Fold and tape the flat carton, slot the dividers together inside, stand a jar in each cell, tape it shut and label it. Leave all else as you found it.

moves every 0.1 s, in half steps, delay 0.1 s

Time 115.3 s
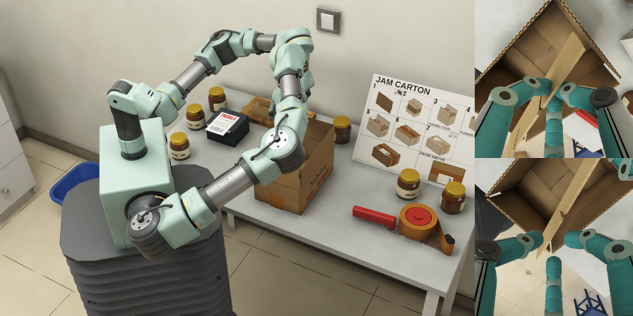C541 R524767594503599510597500476026t500479646i518511646m482510647e514729521 L533778626500600500569500572000t500506645i508495646m495498645e475739662

R513570507t500504499i494497498m506496498e521568502
R508562503503496500500t500510496i487492493m513492493
R503540500t500498503i503502504m497501504
R497520497t500499503i503502504m498502504
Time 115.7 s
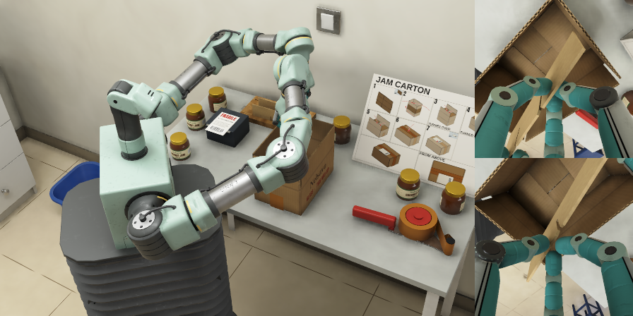C541 R526777595502599512598501478003t500487643i507504641m493504642e517737521 L533778626500600500569500572000t500506645i508495646m495498645e475739662

Rt500493503i504502505m497502505
Ri500500502m501499502
Ri497498500m504498500
Ri496498500m505497500
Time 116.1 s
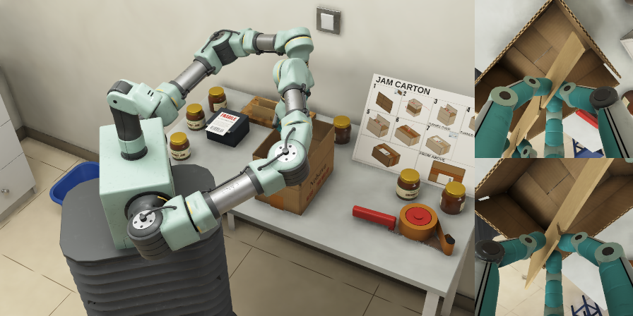C541 R526779595502599512598500478013t500481646i511506647m490506647e518739521 L532778626500600500569500572000t500506645i508495646m495498646e475739662

Ri496498500m505497500
Ri496498500m505497500
Ri496498500
Rt500506498i493496496m508496495
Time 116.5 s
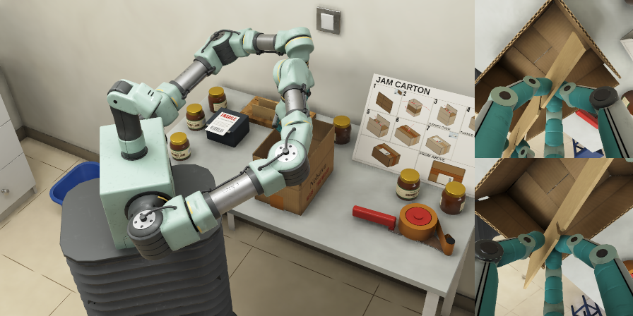C541 R526779595502599512598500478007t500481646i508504647m494503648e518739521 L533778626500600500569500572000t500506645i508495646m495498645e475739662

Rt500519491i478487483m523487482
Rt500504500i496499499m502500499
R499498499t500501500i493498497m507498496
Rt500513493i479490485m522489484
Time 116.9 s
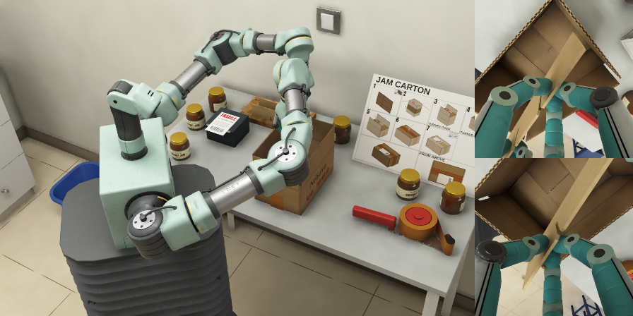C541 R526779595502599512598500478002t500485645i507502646m495501647e518739521 L533778626500600500569500572000t500506645i508495646m495498645e475739662

Rt500525484i466482468m534482467
Rt500528480i464481462m537481460 Lt500478485i470518474m528516475
Ri464482463m537481461 Lt500492495i488507493m511506493
Rt500526482 L497496497t500501500i501500500m499500500
